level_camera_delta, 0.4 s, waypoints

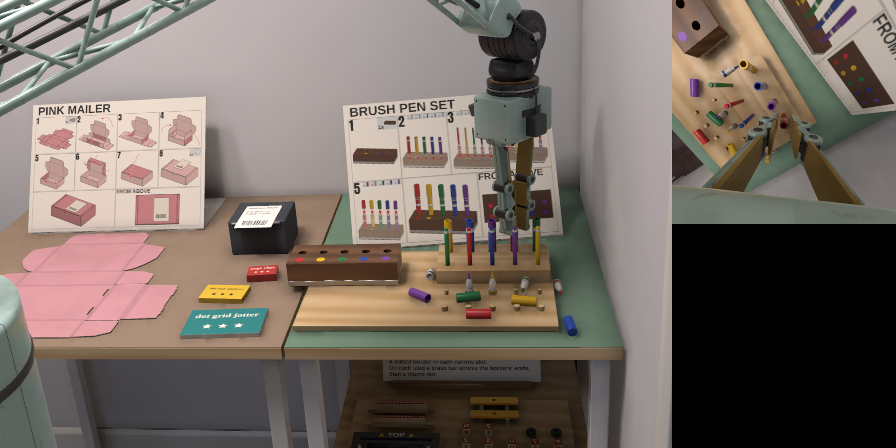R 271 639 1522, 0 100 0, 76 0 65, 24. Base. Camera 1519, -3 38 93, 100 9 0

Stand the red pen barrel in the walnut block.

R500501500500500500476 B500500500
